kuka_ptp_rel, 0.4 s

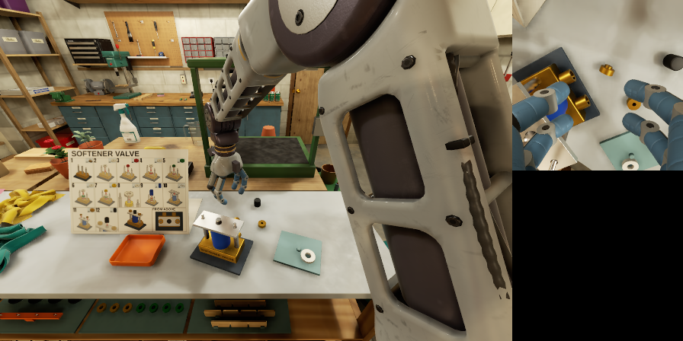R joints -29 28 97 0 55 73, 762 278 162, 0 1 -100, 72 -70 0, 51, tips 18 -34 147, 18 33 147, -18 33 147, -18 -34 147. Torso joints 439. Camera 288 190 551, 84 0 -54, 0 -100 0

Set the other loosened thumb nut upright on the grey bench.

PTP_REL {A1 1.52, A2 8.18, A3 -0.05, A4 -0.02, A5 -8.15, A6 16.03}
GRIP(38.6)
SET_thumb({thumb_x 0.0, thumb_y 3.2, thumb_z -0.8})
SET_index({index_x 0.0, index_y -4.9, index_z -0.8})
SET_middle({middle_x 0.0, middle_y -4.8, middle_z -0.8})
SET_ring({ring_x 0.0, ring_y 4.9, ring_z -0.8})
